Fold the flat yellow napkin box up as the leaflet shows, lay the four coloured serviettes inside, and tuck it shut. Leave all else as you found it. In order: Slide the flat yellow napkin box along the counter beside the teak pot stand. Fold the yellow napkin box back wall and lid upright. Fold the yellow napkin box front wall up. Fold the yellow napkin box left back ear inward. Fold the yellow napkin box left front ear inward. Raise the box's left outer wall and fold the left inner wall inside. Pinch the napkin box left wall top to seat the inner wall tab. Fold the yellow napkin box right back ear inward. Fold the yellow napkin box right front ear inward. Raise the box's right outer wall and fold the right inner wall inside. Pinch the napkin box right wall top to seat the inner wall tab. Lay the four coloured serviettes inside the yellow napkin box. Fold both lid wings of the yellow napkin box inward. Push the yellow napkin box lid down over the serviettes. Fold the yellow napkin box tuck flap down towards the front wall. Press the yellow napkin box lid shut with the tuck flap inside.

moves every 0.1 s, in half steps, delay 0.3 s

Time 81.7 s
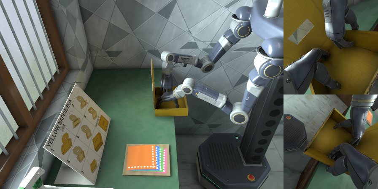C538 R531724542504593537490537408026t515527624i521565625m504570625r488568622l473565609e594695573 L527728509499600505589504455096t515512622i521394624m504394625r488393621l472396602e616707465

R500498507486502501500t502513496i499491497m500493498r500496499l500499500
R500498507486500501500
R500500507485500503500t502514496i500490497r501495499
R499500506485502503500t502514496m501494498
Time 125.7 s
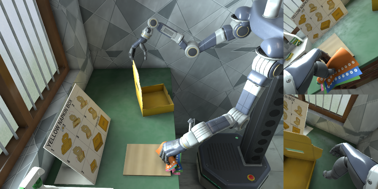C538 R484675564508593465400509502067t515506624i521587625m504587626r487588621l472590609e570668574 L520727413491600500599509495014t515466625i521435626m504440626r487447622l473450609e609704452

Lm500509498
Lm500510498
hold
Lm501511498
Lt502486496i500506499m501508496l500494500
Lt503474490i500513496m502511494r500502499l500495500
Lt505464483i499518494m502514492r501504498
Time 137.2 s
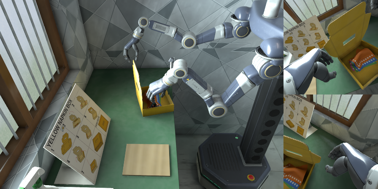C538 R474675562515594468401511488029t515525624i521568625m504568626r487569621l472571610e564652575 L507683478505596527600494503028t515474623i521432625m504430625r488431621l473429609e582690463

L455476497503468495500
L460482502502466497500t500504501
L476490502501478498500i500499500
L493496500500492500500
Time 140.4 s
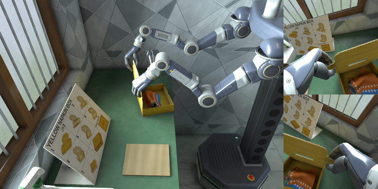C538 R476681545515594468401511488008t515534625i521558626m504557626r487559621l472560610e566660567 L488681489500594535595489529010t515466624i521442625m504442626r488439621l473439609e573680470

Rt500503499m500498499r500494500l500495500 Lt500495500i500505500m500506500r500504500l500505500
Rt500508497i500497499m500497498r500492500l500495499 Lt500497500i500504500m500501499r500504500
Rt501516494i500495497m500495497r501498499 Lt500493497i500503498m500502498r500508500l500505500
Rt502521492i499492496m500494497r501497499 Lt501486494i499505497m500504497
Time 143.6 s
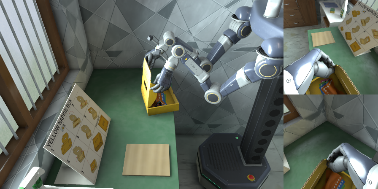C538 R495683547454575452461531587000t515537624i520551624m504554626r488553621l472550609e589690554 L506683496439575526502468595000t515463624i521449625m504446625r487447621l473450609e590692487

R533540498481506526500 L530538512497488529500t504481493i499504498m501507497r500504498
R532540500485498526500t505520493m500492496r501495498 L531536511488494525500
R530538501490490526500 L529534510482496524500
R527538502494486527500t507520493i500495498m500491496 L526532510478496522500
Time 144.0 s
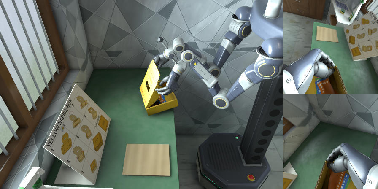C538 R502688548434557451468538587001t512537624i521551624m505555626r487556622l472550609e606702556 L513688497420557519495462592001t513463624i521450625m504445626r488444622l473450609e604701483

R524536502498482527500 L525532509475500520500
R521536500504478525500 L521532508468504519500
R518534501512474523500 L517532507462508518500
R515530502518474522500 L515530506462510515500t505483494i500506498
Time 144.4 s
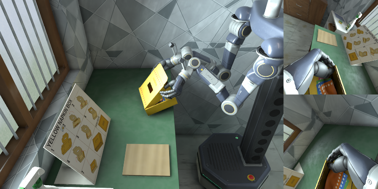C538 R508694549426539445455532583002t513537624i521551624m504556627r487556622l472550609e626708564 L518694499410544508497476597000t514461624i521449624m504446626r487444621l473450609e614706477

R510522499512482511500t507520493r501494497 L509520505475506507500
Lt503484494i499509497
Ri498492497m500490495r500497499 L497504501498502499500
R502508497498496496500
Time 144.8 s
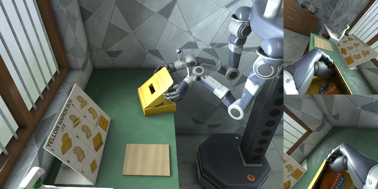C538 R511699550429532438438513577003t514537624i522553625m504556627r487554621l472550609e637709568 L522699499406533502503503600000t516460623i521447625m504446626r488447620l473450609e620708472

hold
hold
R505508496t504515496i500494498m501492497r501498499 Lt502486495i500508497r500499500
Rt501505499i500498499m500497499r500499500 L500504500t502489496i500507497
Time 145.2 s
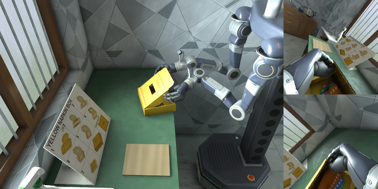C538 R511699550429531437437512577003t515537624i521553625m504556627r487554621l472550609e637709568 L522700500406533502504504600000t516460624i521446626m504446626r488447620l473450609e621708472

R507508495500494496500t500499500i500501500m500501500r500501500l500501500 Lt501491497i500506498m500504498r500498501
R509508496t500499500i500502500m500502500r500502500l500503500 Lt501492497i499505498r500498501
R511506497499494497500t500498500i500503500m500503500r500503500l500504500 Lt501493497
R514502496501496498500t500497499i500503499m500504499r500504500l500505500 Lt501494498i499504498m500503498
R527494502503496499500t500494499i499506499m500508499r500508500l500512500
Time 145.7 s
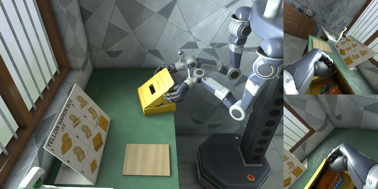C538 R512700550430532437436512576008t515534625i521556626m504558627r487555621l472551609e638709568 L522700500406533502504504600000t516460624i521446626m504446626r488445621l473450609e621708472

R541486505504496500500t500497499i499506499m500506498r500506500 Li500505499
R545480510506496501500t500499500i500505500m500502499l500508500 Lt501494499i500504499
R541480512508494502500i500501501r500501500 Lm500503499
R522486529515496506500m500498500
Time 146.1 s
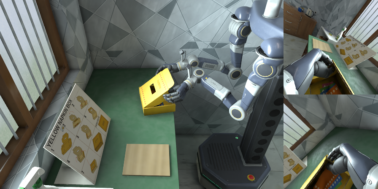C538 R518699551432534435434511575020t515530624i520563625m504565626r487563621l472562609e643709570 L522700500406534502504504600000t516461624i521446625m504446625r488445621l473450609e621708472

R504490546524498511500i500498500
R495490553531496513500
R493490549537494512500 Lt500494498
R486478524541486496500
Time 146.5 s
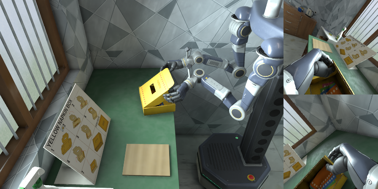C538 R523696557432539438432499573019t515530624i521564625m504564625r487564621l472565609e648708570 L522700500406534503504504600000t516461624i521446626m504447626r488445621l473450609e621708472

R482464499542478476500
R480462486535476467500 Lt500495498
R481466485529478466500
R482468483526478467500
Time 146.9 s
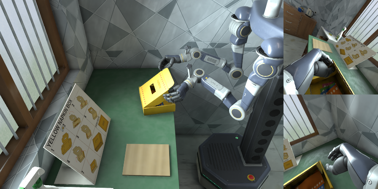C538 R520692563441558445424482562018t515530624i521563625m504564625r487564621l472565609e637709567 L522700500406534502504505600000t516461624i521446626m504447626r488445621l473450609e621708472

R480468482524476466500
R473470475528466463500
R465470464529456466500
R465480452522446482500
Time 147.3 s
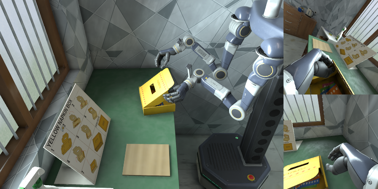C538 R516686560468581451411492545018t515530624i521563625m504564625r487564621l472565609e609704563 L522700500406534502504504600000t516462624i521447625m504447625r488445621l473450609e621708472

R468494443510440499500
R476504445500450507500
R484504452497460510500
R487504454496464511500
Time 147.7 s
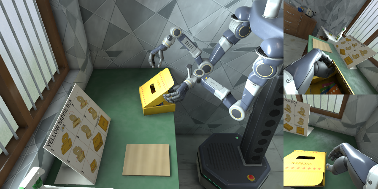C538 R509683550499591459400501506018t515530624i521563625m504564625r487564621l472565609e589692563 L522700500406534502504504600000t516462624i521447625m504447625r488445621l473450609e621708472

R487506454496466511500
R489510443497468510500
R493512436497470510500
R504514445499482506500
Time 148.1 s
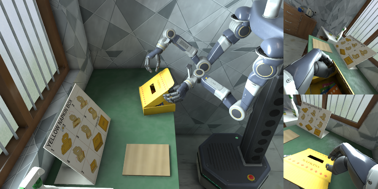C538 R506684540505591458403494477018t515530624i521563625m504564625r487564621l472565609e587690563 L522700500406534502504505600000t516462624i521447625m504447625r488445621l473450609e621708472

R515518458499494502500
R527522469
R531524479
R521514487
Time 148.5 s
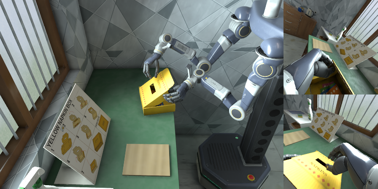C538 R506688528507590458408490462018t515530624i521563625m504564625r487564621l472565609e588690560 L522700500406534502504504600000t516462624i521447625m504447625r488445621l473450609e621708472

R507504495
hold
hold
Lt499494498m500502499
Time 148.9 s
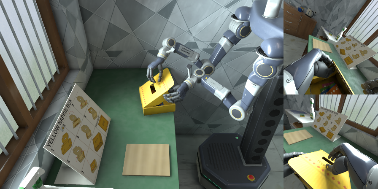C538 R510691525507590457408489463018t515530624i521563625m504564625r487564621l472565609e592694559 L522700500406534502504504600000t516462624i521447625m504447625r488445621l473450609e621708472

R502498501
hold
R500498500
hold
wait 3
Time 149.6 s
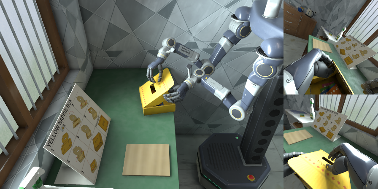C538 R510691525507590457408490463018t515530624i521563625m504564625r487564621l472565609e592694559 L522700500406534502504504600000t516461624i521447625m504447625r488445621l473450609e621708472

L503502499t499497499i500502499m500501499
L504502498t501500500i500501500m500501500
L505502499498500499500t500501500i500498500m500498500r500498500l500498500
L508500498t500503500i500497500m500497500r500497500l500497500
L512498500t499504500i500496500m500495500r500495500l500495500
L515496502497500501500t499508500i500491500m500491500r500492500l499490500
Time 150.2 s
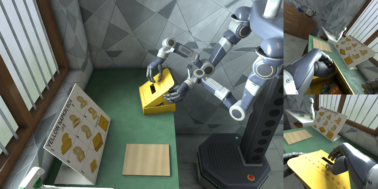C538 R510691525507590457408490463018t515530624i521563625m504564625r487564621l472565609e592694559 L522701499406534502504505600002t517463624i521446626m504446625r488444621l473449609e621708471

L527492506497502501500t499515500i500485500m500485500r500484501l500483500
L540486507497502501500t499521500i500478500m500482500r500480501l500474500
L546482508494504499500t500525500i500475500m500480500r500477501l500473500
R503500499 L544480504492506498500t500527500i500474500m500478501r500474500l498473496
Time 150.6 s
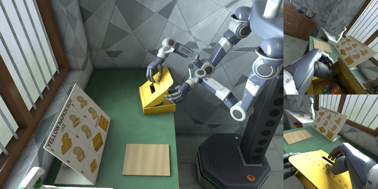C538 R510691525507590457408490463018t515531624i521563625m504564625r487564621l472565609e592694559 L526700500406534502505507600021t515471624i521436625m504436625r488434621l472438609e623708470

R511508502502502504500 L533486480493514496500t501522500i500477500m500475501r500475500l500478493
R520518502504504509500t499499501 L520492454490526494500t500516498i500485499m500478499r500483499l501489495
R525528501506506513500t499497501 L516492440487534490500t500509498r500491499l501493496
R527534502510508515500t498496501 L513490441488538484500i500496499m500494499l500495497
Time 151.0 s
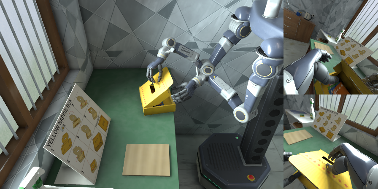C538 R510692525506590458408489463016t516532624i521563625m504564625r487564621l472565609e593694560 L534697500407536507511511599084t515504625i521403626m504408627r488402623l471404607e628709466

R524532502510508515500 L497482457487536474500r500499500
R521528503509506512500t498496501 L479476476486532464500
R514522504506506510500 L471476490487524463500
R510516503505504507500t498495501 L468480495489518464500
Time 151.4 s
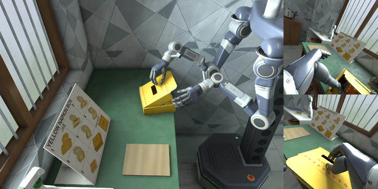C538 R515698526494593463407481468017t515532624i521563625m504564625r487564621l472565609e604701560 L537695488418550527539517590096t515512623i521395624m504394625r488393622l473399604e644708455

R508514502505504507500 L471482495490516464500
R509514501505504507500 L469482494490518464500
R512516500507506508500 L457482491486524460500
R512522500507506511500t499496500 L445484491481534457500
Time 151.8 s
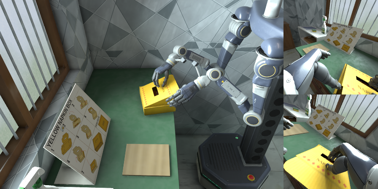C538 R517701527487594467408476470018t515531625i521563625m504564625r487564621l472565609e610704561 L530691487440572533557510582096t515512623i521394624m504394625r488393622l473398603e630709465

R511524502509508512500 L440494500481544464500
R511522502507508511500 L439508509484550475500
R509516501506506510500 L449516517488546484500
R507512500505504507500 L459518523493540489500
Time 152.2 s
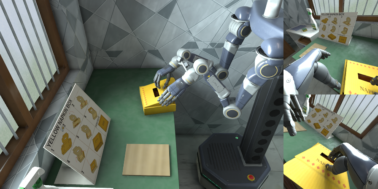C538 R518706527478594473408471473019t515530624i521563625m504564625r487564621l472565609e618706563 L520689486473590535577499564096t515512623i521394624m504394625r488393622l473398603e604703474

R507510500504504505500t498497501 L463520525493536492500
R507512500504504505500 L461522528493536492500
R506516501505506507500 L450534538494544487500
R506518501507506508500 L443544550495550485500
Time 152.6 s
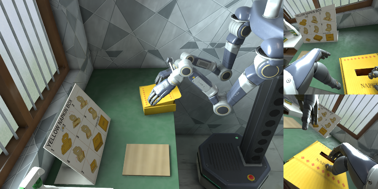C538 R519708527472593478409466476019t515530624i521563625m504564625r487564621l472565609e623708564 L510693490494594534593493536096t515512623i521394624m504394625r488393622l473397603e593698474

R504512500 L450544550494542490500
L466540543496528495500
Rt499498500 L483534534497514498500
L495528525498504503500
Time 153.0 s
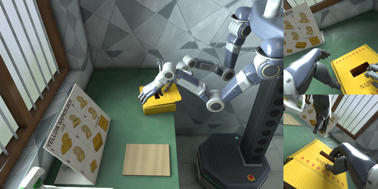C538 R520711527466593482410463478019t515530625i521563625m504564625r487564621l472565609e627708565 L499702499515595528599484504096t515512623i521394624m504394625r488393622l473397603e583690474

L501524519500500507500
L502522513502498508500
L503512506
hold
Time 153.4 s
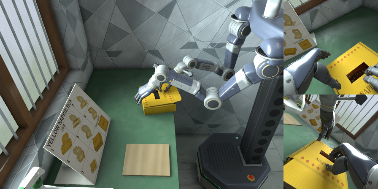C538 R520712527467593482410463478019t515530624i521563625m504564625r487564621l472565609e627708565 L497710506515596526599485498096t515512623i521394624m504394625r488393622l473397603e583690476

L500498500499500502500
hold
L502500501
Rt499499501 L508512507501504503500
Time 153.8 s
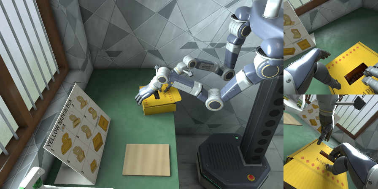C538 R520712527467593482410463478019t515530624i521563625m504564625r487564621l472565609e627708565 L496711506513596526599487498096t515512623i521394624m504394625r488393622l473397603e585691476

L511526513501508503500
L512524511500508504500
R502498501t500499500 L511516509500506504500
R509488501 L510508506
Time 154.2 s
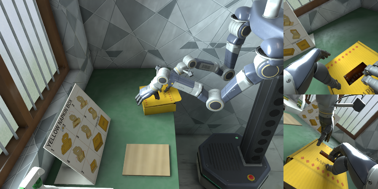C538 R520711527467593482410463478019t515530625i521563625m504564625r487564621l472565609e627708565 L497714508513596525599488495096t515512623i521394624m504394625r488393622l473397603e587693476

R518480501501502503500 L511502504501502503500
R536484493502504504500t500501499 L512502503
R555494485503508506500 L511502502
R571502476505512512500
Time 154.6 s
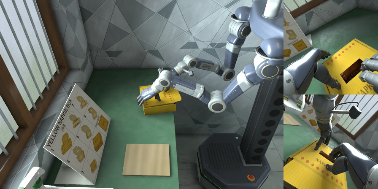C538 R522709527466592483410463478020t515529625i521563625m504564625r487564621l472565609e628709565 L499716509511596525599491492096t515512623i521394624m504394625r488393622l473397603e589695475

R580506470508514514500
R578506473506512513500
R568508482504510509500
R551522492
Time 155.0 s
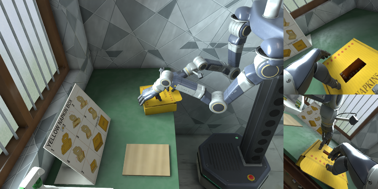C538 R538709522456590491412456484018t515530624i521563625m504564625r487564621l472565609e640709571 L500716509511596525599491492096t515512623i521394624m504394625r488393622l473397603e590695475

R534536501
R521536503500500500500
R512530503 Lt500499500
R506532501
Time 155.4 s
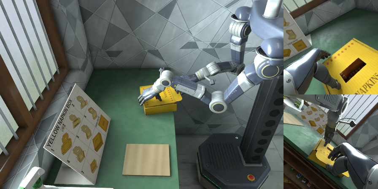C538 R548715521454588493413453487018t515530624i521563625m504564625r487564621l472565609e649708578 L500716509511596525599491492096t515512623i521394624m504394625r488393622l473397603e590695475

R503538499
R502540501m501497500 Lt500499500
R500540500
R499536502i501497500 L498500499499500497500t499498500
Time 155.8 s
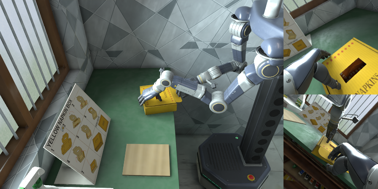C538 R549720521452588493413452487020t515530624i521564625m504566625r487564621l472565609e652707580 L500716509511596525599491492096t516513622i521394624m504394625r488393622l473397603e590695475

R497526501m499500500 L498496499500500493500
R495518501m499501500 L498492499500498488500t499498500
L498490499498500483500t500500501
R495502501m500504501 L497490501498500480500i500502501
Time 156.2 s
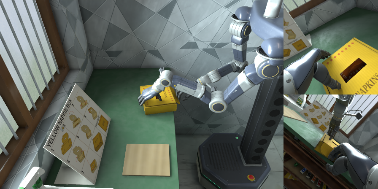C538 R549726521453588493413453487017t515530624i521563625m504561625r487564621l472565609e653707581 L500716509514596525599488492096t515511622i521393624m504394625r488393622l473397603e588694475

R495500501 L497490501498500480500t500501500i500503501
R496490500m500505502 L496490500499500481500
R496480500 L496490500499500481500i500504502
R494470499m500506503 L497490501499500481500
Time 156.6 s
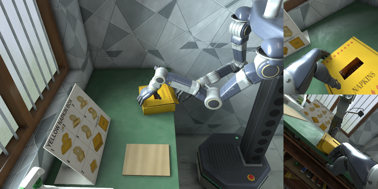C538 R548726521453588493413453487016t515530624i522563626m504560624r487564621l472565609e653707580 L500714509527593524596474493096t515512623i521392623m504393625r488393622l473397603e581688477

R492466498i499502500m500507503 L500492500498500483500i500506502m501502500
R489464498m500508503 L503496502i500506502
R485464498m500509503 L506498501500502496500i500507503m501503501
R479468497501500503500i500505501m500510503 L508500502m500504501
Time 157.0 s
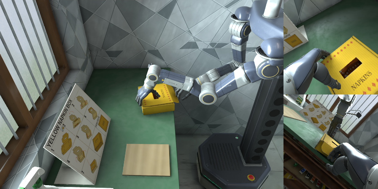C538 R547722521454588493412453487015t515530624i521560625m504559624r487564621l472565609e651707579 L498712509539589523592462493096t515512623i521391623m504391625r488393622l473397603e575680478

R474472497499500506500i500506502 Li501508503
R474482497498500508500i500507502m500512504 Li501511504m501506501
R472488496499500509500i500508502m499512504 Li501512504
R476494498499500509500m499511503 Li501512504m501506501
